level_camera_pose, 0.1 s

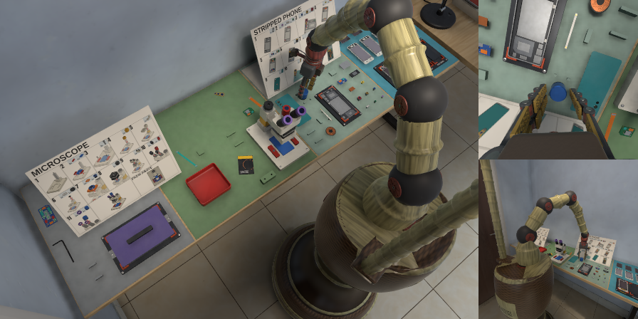R 307 1243 973, 0 100 -1, -56 0 -83, 51. Base. Camera 2092, 3 89 46, 100 -3 0
R577811493500600499444500417051 B500500500

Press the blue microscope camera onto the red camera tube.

R577813493500600500444500417051
